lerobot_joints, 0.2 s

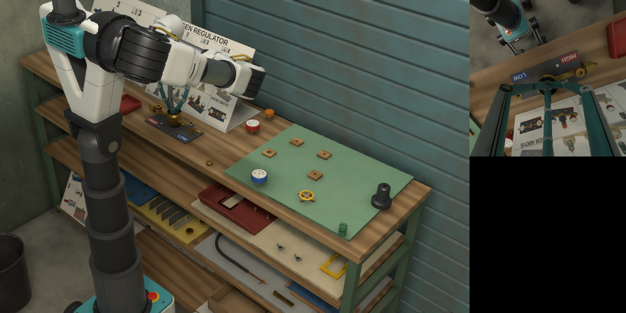R joints 60 8 -87 105 61 -96 58, 426 137 926, 0 0 -100, 80 59 0, 10, tips 0 -11 198, 9 6 199, -9 6 199. Torso joints 497. Base. Camera -761 -1120 1971, 62 52 -59, 64 -77 1
{"j1.pos": 60.2, "j2.pos": 7.8, "j3.pos": -86.9, "j4.pos": 104.5, "j5.pos": 60.9, "j6.pos": -96.2, "j7.pos": 57.9, "grip.pos": 5, "thumb_x.pos": 0.0, "thumb_y.pos": -11.5, "thumb_z.pos": 198.4, "index_x.pos": 9.5, "index_y.pos": 5.7, "index_z.pos": 198.9, "middle_x.pos": -9.4, "middle_y.pos": 5.6, "middle_z.pos": 199.2, "t1.pos": 497.0, "forward.pos": 0.0, "left.pos": 0.0, "turn_left.pos": 0.0}

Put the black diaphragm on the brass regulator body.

{"j1.pos": 60.2, "j2.pos": 7.9, "j3.pos": -86.8, "j4.pos": 104.6, "j5.pos": 61.0, "j6.pos": -96.2, "j7.pos": 57.9, "grip.pos": 0, "thumb_x.pos": 0.0, "thumb_y.pos": -4.5, "thumb_z.pos": 196.4, "index_x.pos": 0.5, "index_y.pos": -0.3, "index_z.pos": 194.9, "middle_x.pos": 0.6, "middle_y.pos": -0.4, "middle_z.pos": 195.2, "t1.pos": 497.0, "forward.pos": 0.0, "left.pos": 0.0, "turn_left.pos": 0.0}
